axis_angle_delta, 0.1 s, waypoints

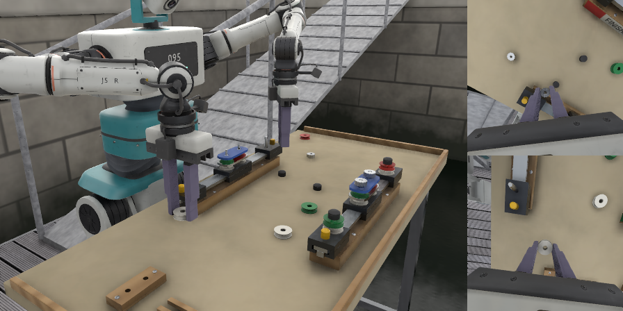R 421 -292 78, 0 0 -100, 100 -1 0, 37. L 396 169 92, 0 1 -100, 63 -77 0, 24. Base. Camera 930 -832 463, -54 77 -34, 82 58 -1

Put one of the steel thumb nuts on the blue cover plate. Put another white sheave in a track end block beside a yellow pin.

right position: -3.6 6.1 3.1; rotation: 0.68 0.73 0.05 0.5; gripper: 2.7
left position: -2.4 -6.0 3.0; rotation: -0.03 0.03 1.00 9.1; gripper: 0.0
base: 0.0 0.0 0.0
